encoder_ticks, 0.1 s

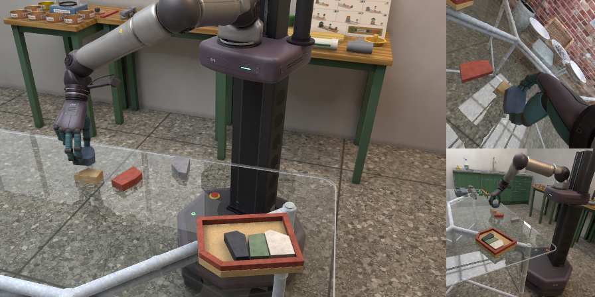R joints -8 81 -61 90 -64 -77 59, 565 -176 69, 0 0 -100, 86 51 0, 58, tips 15 10 124, 24 83 125, 7 83 125, -9 41 57, -21 40 52. Torso joints 716. Base. Camera 1150 682 659, -71 -48 -51, -57 82 2
1951,2970,1358,3075,1324,1174,2720,58,15,10,124,24,83,125,7,83,125,-9,41,57,-21,40,52,716,0,0,2048

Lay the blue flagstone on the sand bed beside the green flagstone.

1784,2913,1378,3231,1411,1306,2816,44,16,28,122,23,73,124,6,74,124,-10,42,56,-21,40,52,718,0,0,2048
